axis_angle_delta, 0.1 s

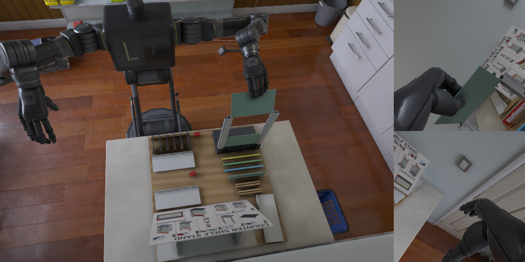R 470 -281 1278, 0 0 -100, 100 0 0, 96, tips 15 -12 123, 21 106 124, 4 106 125, -13 107 122, -28 104 102. L 399 405 1225, 59 18 -79, -80 23 -55, 0, tips 15 -40 124, 20 -54 125, 4 -51 125, -12 -49 121, -28 -50 109. Base. Camera 930 76 1981, -47 11 -88, 15 99 4

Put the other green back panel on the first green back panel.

right position: 0.0 0.0 0.0
left position: 0.6 0.0 0.3; rotation: -0.09 1.00 0.00 4.7; thumb: -0.1 -1.7 -0.7; index: 0.0 1.0 -0.4; middle: 0.1 0.5 -0.2; ring: 0.0 0.2 -0.1; little: 0.0 -0.1 0.0
base: 0.0 0.0 0.0
